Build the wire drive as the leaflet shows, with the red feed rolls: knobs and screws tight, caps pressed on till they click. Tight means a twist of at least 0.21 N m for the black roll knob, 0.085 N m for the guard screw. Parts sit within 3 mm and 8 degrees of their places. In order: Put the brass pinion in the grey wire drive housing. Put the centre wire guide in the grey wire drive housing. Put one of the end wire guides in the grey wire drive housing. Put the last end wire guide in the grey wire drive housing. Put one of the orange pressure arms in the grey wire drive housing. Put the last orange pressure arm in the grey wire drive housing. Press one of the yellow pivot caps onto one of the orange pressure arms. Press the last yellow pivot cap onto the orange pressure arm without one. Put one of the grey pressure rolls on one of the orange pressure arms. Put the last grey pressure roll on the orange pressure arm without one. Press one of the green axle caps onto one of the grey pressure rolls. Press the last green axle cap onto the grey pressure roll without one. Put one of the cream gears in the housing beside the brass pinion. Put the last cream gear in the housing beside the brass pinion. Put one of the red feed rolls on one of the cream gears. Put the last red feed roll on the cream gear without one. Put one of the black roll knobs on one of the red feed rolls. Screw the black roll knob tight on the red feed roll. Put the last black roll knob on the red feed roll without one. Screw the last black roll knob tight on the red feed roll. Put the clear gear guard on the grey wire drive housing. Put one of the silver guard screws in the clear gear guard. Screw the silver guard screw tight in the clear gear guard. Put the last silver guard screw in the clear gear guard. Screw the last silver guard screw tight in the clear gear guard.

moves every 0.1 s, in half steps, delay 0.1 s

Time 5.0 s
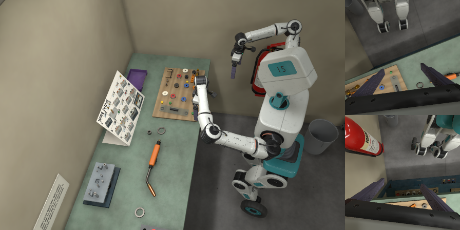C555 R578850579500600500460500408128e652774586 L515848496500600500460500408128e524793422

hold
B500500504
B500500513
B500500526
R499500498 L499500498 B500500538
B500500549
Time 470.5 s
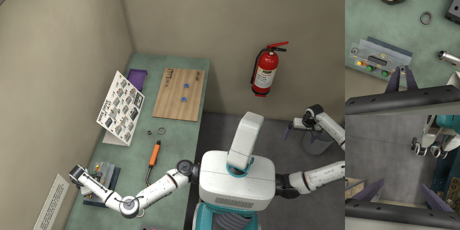C555 R648850444500600500401500517128e673774373 L365870378500600500562500422019e429811340

L500502500500392500500
L500500500502390499500
L500500500500390500500e504490498
L500500500500390500500
L500500500500390500500
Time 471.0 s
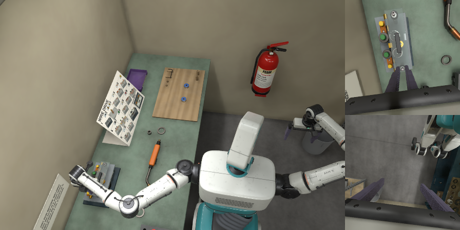C555 R648850444500600500401500517128e673774373 L365870378500600500599500516019e430809341

L500500500500398500500
L500500500500438500500
L500500500500480500500
hold
hold
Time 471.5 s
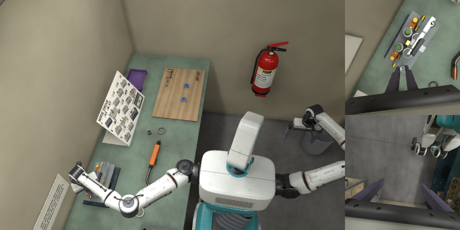C555 R648850444500600500401500517128e673774373 L365870378500600500585500552019e430809341

L500500500500500500482
hold
hold
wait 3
L500500500501526502500
L500500500501570502500
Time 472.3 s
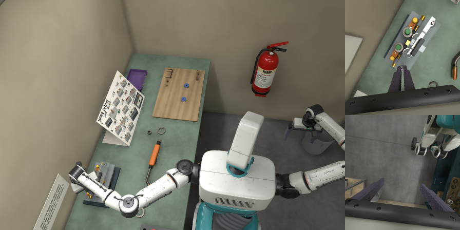C555 R648850444500600500401500517128e673774373 L365870378500600500589500545009e430809340

L500500500500600500500
L500500500500608500500
L500500500500610500500
L500500500500610500500
L500500500500610500500
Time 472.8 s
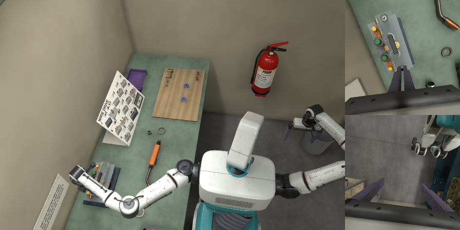C555 R648850444500600500401500517128e673774373 L365870378500600500585500447009e430810340

L500500500500610500500
L500500500500610500500
L500500500500608500500
L500500500500608500500
L498500501500610500500
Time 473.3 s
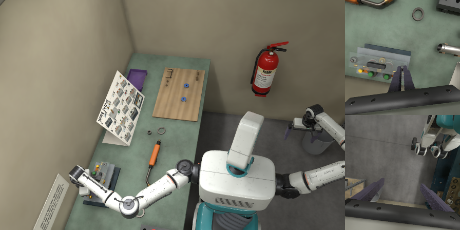C555 R648850444500600500401500517128e673774373 L365870378500600500496500400009e429812340

L498500501500610500500
L498500501501610502500
L498500501501610502500
L498500501501610502500
L498500501500610500500
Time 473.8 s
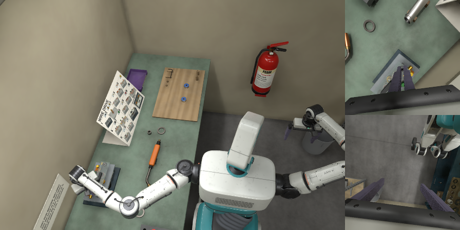C555 R648850444500600500401500517128e673774373 L365870378500600500406500465009e429813340

L498500501500610500500
L499500503500610500500
L501500502500610500500
L501500502503610501500
L501500502502610499500
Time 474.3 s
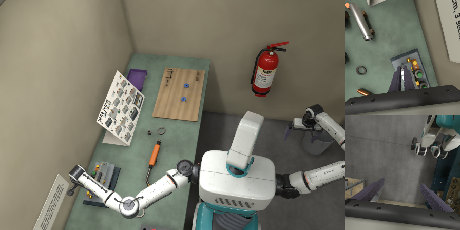C555 R648850444500600500401500517128e673774373 L365870378500600500417500556009e429813340

L501500502500610500500
L501500502500610500500
L501502502500610500500
L501502502500610500500
L501502502500584500500
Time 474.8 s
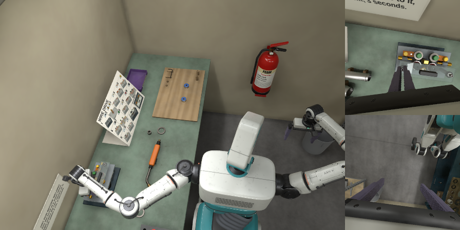C555 R648850443500600500401500517128e673774373 L365870378500600500509500600009e429814340

L500502500500538500500
hold
hold
L500502500500500500514
L500502500499500498510
hold
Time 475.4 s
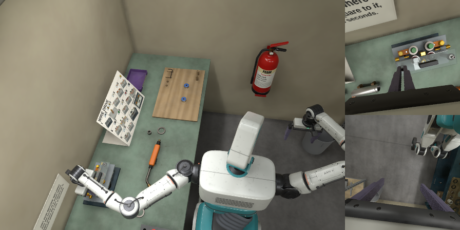C555 R648850443500600500401500517128e673774373 L365870378500600500526500597012e429814341

L501502502
hold
hold
L501502502502492499500
L501500502500452500500
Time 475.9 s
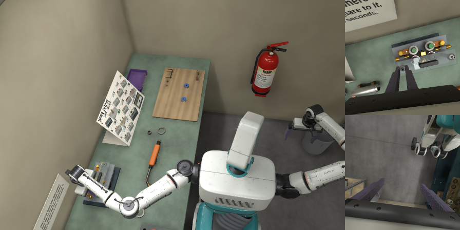C555 R648850443500600500401500517128e673774373 L365870378500600500523500597019e429814341

L500500500500408500500
L499500498500388500500
L499500498500384500500
L500500500500384500500
L500500500500384500500
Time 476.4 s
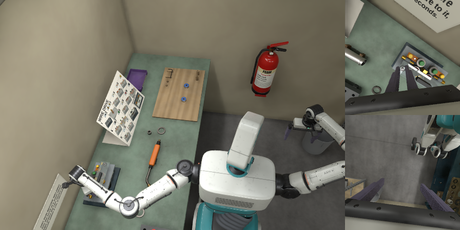C555 R648850444500600500401500517128e673774373 L365870378500600500429500571019e429813340

L500500500500386500500
L500500500500386500500
L500500500500384500500
L500500500500384500500
L500500500500386500500
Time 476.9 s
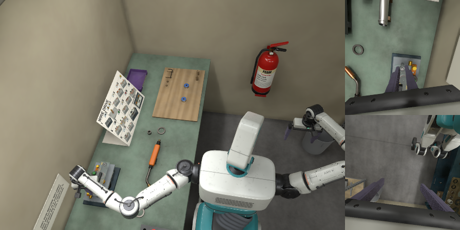C555 R648850444500600500401500517128e673774373 L365870378500600500405500468019e429813340

L500500500500386500500
L500500500500384500500
L500500500502384499500
L500500500502386499500
L500500500499386498500
